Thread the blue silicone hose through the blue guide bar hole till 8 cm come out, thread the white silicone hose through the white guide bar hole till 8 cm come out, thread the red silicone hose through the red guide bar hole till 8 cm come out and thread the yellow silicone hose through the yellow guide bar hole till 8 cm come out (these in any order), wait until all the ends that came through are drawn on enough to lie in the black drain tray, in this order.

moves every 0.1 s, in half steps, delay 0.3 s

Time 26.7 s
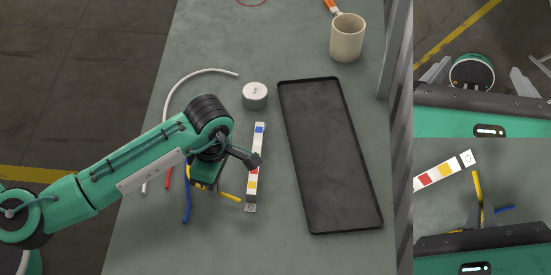C549 R489769446500600500483500401006e406735409 L402732592500600500560500420110e319700631

R501502506
R498500502500498500500
hold
hold
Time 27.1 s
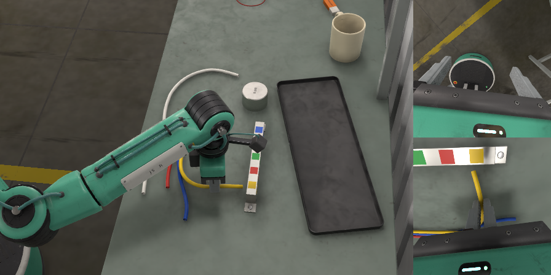C549 R490772450500600500503500400006e407736411 L402732592500600500560500420110e319700631

R498494502500506500500
R498490502500514500500
R496488501500522500500
R496486501500526500500
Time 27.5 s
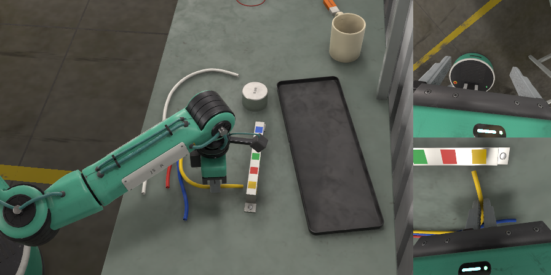C549 R490772450500600500502500400006e407736411 L402732592500600500560500420110e319700631

R500490502500520500500
R504494501500512500500
R510496500
R515496496
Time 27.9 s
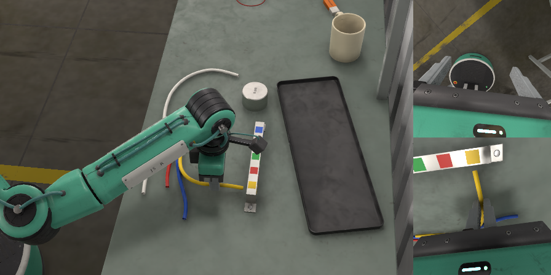C549 R490770450500600500487500401006e407736412 L402732592500600500560500420110e319700631

R523498496
R527502496
R533504497
R535504495
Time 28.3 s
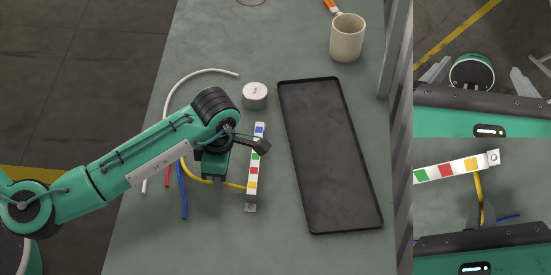C549 R493770450499600500484500401006e409736415 L402732592500600500560500420110e319700631

R529502496
R518500499
R508498499
hold
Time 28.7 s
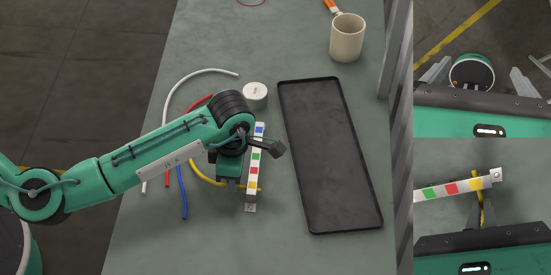C549 R501771449499600500484500401006e413735423 L402732592500600500560500420110e319700631

hold
hold
R496496499500500500524
hold
hold
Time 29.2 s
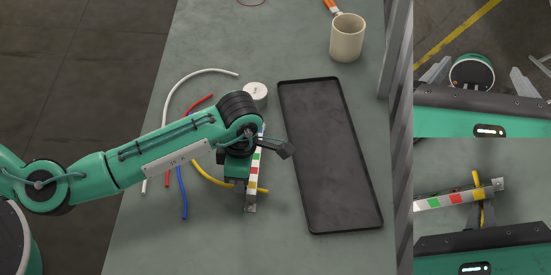C549 R502772449500600500484500401006e414734424 L402732592500600500560500420110e319700631

hold
R496490501
R496478501
R494466501501500494500
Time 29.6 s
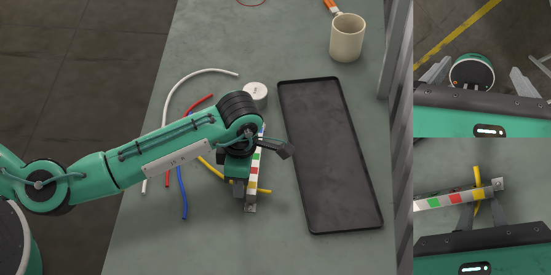C549 R502771449499600500484500401030e414734424 L402732592500600500560500420110e319700631

R494462501498500486500
R509468497496498477500
R534478491494498471500e494492485
R554490488495498467500
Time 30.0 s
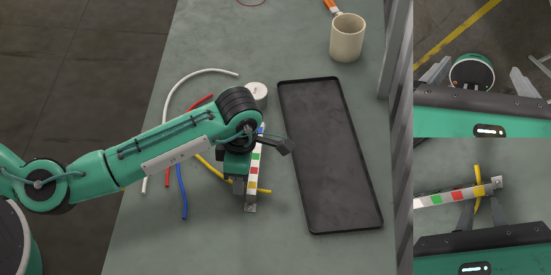C549 R502766449504600499484500401030e413733421 L402732592500600500560500420110e319700631

R565502488495498467500
R552518490495498469500
R525534496496498475500
R502538498499500484500
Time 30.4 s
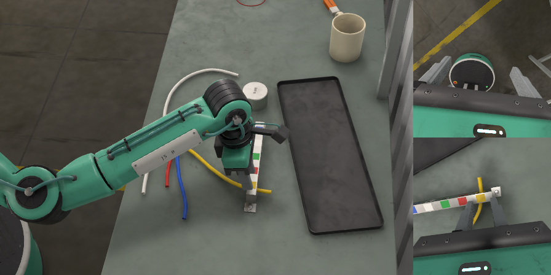C549 R511764447524597497485500401030e412732419 L402732592500600500560500420110e319700631

R494534501499500492500
R494520501
hold
hold
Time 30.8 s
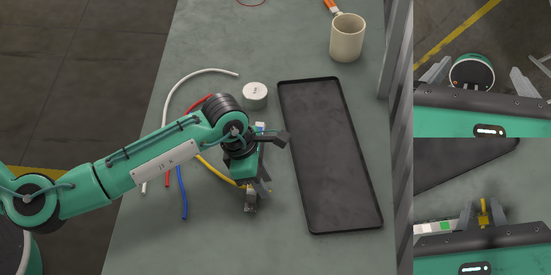C549 R516771446538592495486500401030e409736415 L402732592500600500560500420110e319700631

hold
R496498499500500500469
hold
R496496499
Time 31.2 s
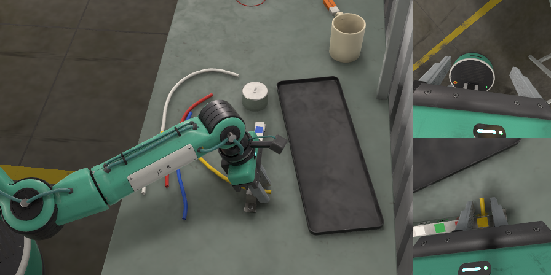C549 R516773446539592495486500401031e409736414 L402732592500600500560500420110e319700631

hold
R498496500 L496498499
R504494499500500498500
R514490498499500494500
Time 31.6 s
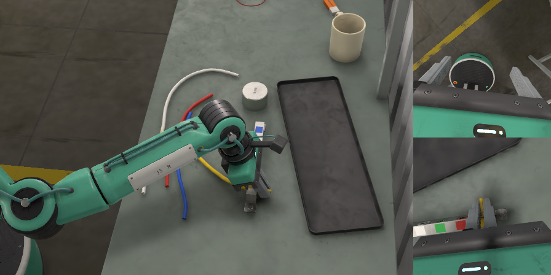C549 R516773446538592495486500401006e409736414 L402732592500600500560500420110e319700631

R533486495498500489500
R552484492497500483500
R568486491497500477500
R577492490496500475500
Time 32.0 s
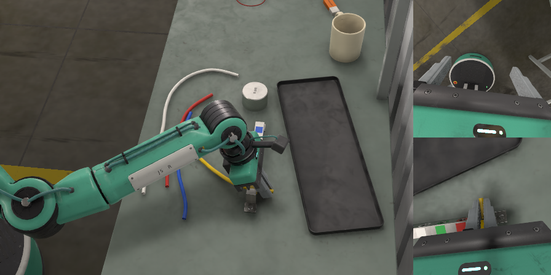C549 R518772446541591494486500401006e410736417 L402732592500600500560500420110e319700631

R577496490494500475500
R577500490494500473500
R568504491496500475500
R554508492497500479500
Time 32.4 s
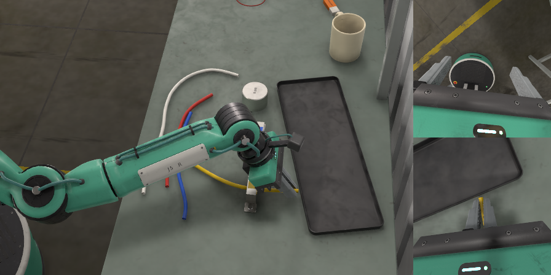C549 R533771444554584493486500401006e414736426 L402732592500600500560500420110e319700631

R537506496498500486500
R523504497498500489500
hold
R498498500
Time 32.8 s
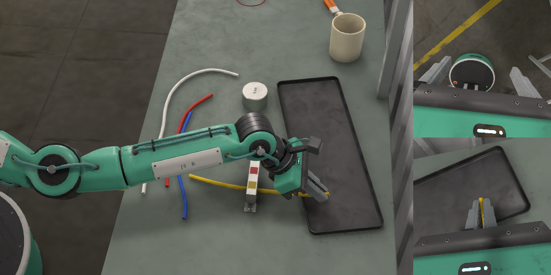C549 R548773442566574491486500401006e418734437 L402732592500600500560500420110e319700631

hold
hold
hold
hold
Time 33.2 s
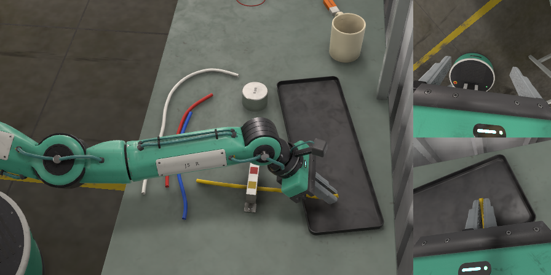C549 R550773442568572490486500401006e419734440 L402732592500600500560500420110e319700631

R494496501
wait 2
R494496501500500500515
R494496501500500500513
hold
